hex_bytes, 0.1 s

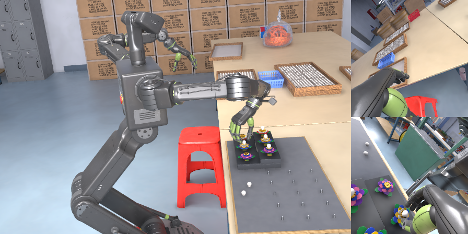R 225 733 1624, 0 100 -1, -90 0 -43, 25, tips 15 27 124, 21 67 125, 4 66 125, -13 67 122, -28 69 109. L 1 561 2231, 0 100 0, -98 0 -21, 96, tips 15 12 123, 21 -106 124, 4 -106 125, -13 -107 122, -28 -104 102. Base. Camera 815, -3 35 94, 100 9 0

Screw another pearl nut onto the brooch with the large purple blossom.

8678437AF7FF80378EC928008337F38007DA8008007E6800800800800800800800800800800800800800000800800800800800800800800800800800800800800800800800800
